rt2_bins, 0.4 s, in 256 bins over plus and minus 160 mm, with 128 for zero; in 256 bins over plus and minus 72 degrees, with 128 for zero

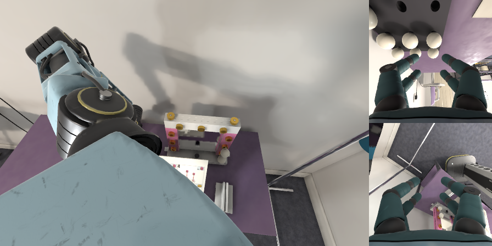R 463 -260 1120, 0 0 -100, -100 9 0, 39, tips 18 -27 131, 19 28 131, -19 27 131, -19 -27 131. L 63 574 857, -47 41 -78, -68 -73 3, 42, tips 19 29 131, 19 -29 131, -19 -29 131, -19 29 131. Base. Head 52 56. Camera 96 57 1541, 34 44 -83, 79 -61 0

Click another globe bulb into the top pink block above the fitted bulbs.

0 128 128 128 128 128 128 167 128 128 128 128 128 128 128 128 128 128 128 128 122 129 121 129 127 125 158 128 128 128 128 128 128 128 128 128 128 128 128 128 128 128 128 128
